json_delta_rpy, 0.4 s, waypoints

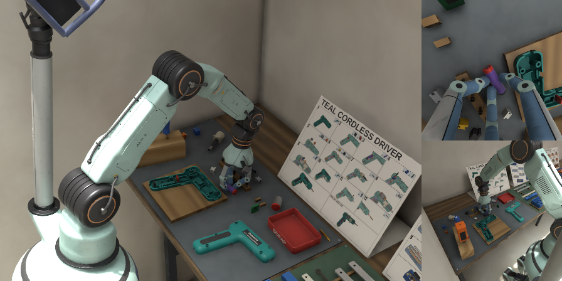R 451 92 19, -20 1 -98, -65 75 14, 16, tips 0 -13 146, 19 11 151, -11 6 146. Base. Camera -339 -1124 1263, 41 69 -59, 86 -51 0

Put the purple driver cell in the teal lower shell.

{"arm": {"position": {"x": 1.9, "y": -13.6, "z": 7.4}, "rotation": {"roll": 0.0, "pitch": -0.1, "yaw": 0.0}, "grip": 0.01, "thumb": {"thumb_x": 0.0, "thumb_y": 1.3, "thumb_z": -0.6}, "index": {"index_x": -6.8, "index_y": -3.9, "index_z": -2.2}, "middle": {"middle_x": 3.0, "middle_y": 0.3, "middle_z": -0.7}}, "base": {"forward": 0.0, "left": 0.1, "turn_left": 0.0}}
